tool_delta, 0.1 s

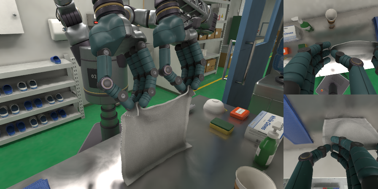R -26 208 415, 25 90 -35, 82 0 57, 2, tips 0 -14 230, 37 12 233, 0 16 235, -37 12 233. L 152 207 542, 24 90 -35, -86 3 -51, 2, tips 0 14 229, 37 -12 233, 0 -16 234, -37 -13 233. Camera 493, 0 42 91, 100 -1 0

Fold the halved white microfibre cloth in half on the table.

R553500518500504499498t500504498i500500500m500495498r500500500 L446503519500496500498t500499500i500500500m500502499r500499500
